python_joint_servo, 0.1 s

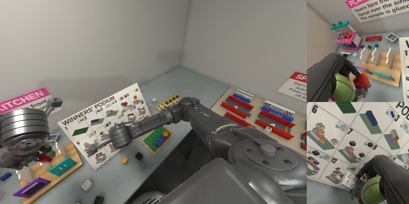R joints 60 25 -87 116 25 -92 87, 422 -26 886, -1 -1 -100, 100 2 -1, 14, tips 15 27 124, 16 67 125, 7 45 62, -10 43 56, -22 42 51. L joints 113 37 -112 127 79 -104 145, 402 203 1043, 0 0 -100, -50 -87 0, 14, tips 18 -26 124, 16 -66 125, 7 -45 62, -10 -43 56, -22 -42 51. Torso joints 468. Base. Camera 95 -40 1440, 62 -36 -70, -50 -87 0
right.servo_j([1.054, 0.437, -1.527, 2.025, 0.429, -1.597, 1.517])
right.gripper.move(0.014)
right.move_thumb(0.015, 0.027, 0.124)
right.move_index(0.016, 0.067, 0.125)
right.move_middle(0.007, 0.045, 0.062)
right.move_ring(-0.010, 0.043, 0.056)
right.move_little(-0.022, 0.042, 0.051)
left.servo_j([1.969, 0.654, -1.960, 2.209, 1.377, -1.808, 2.532])
left.gripper.move(0.014)
left.move_thumb(0.018, -0.026, 0.124)
left.move_index(0.016, -0.066, 0.125)
left.move_middle(0.007, -0.045, 0.062)
left.move_ring(-0.010, -0.043, 0.056)
left.move_little(-0.022, -0.042, 0.051)
torso.move(0.468)
base.move(0.000, 0.000, 0.000)

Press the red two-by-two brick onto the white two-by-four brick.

right.servo_j([1.052, 0.447, -1.527, 2.036, 0.427, -1.596, 1.519])
right.gripper.move(0.000)
right.move_thumb(0.019, 0.064, 0.108)
right.move_index(0.022, 0.030, 0.108)
right.move_ring(-0.010, 0.043, 0.055)
left.servo_j([1.970, 0.644, -1.956, 2.211, 1.384, -1.814, 2.542])
left.gripper.move(0.000)
left.move_thumb(0.022, -0.064, 0.107)
left.move_index(0.021, -0.031, 0.108)
base.move(-0.004, -0.011, 0.010)
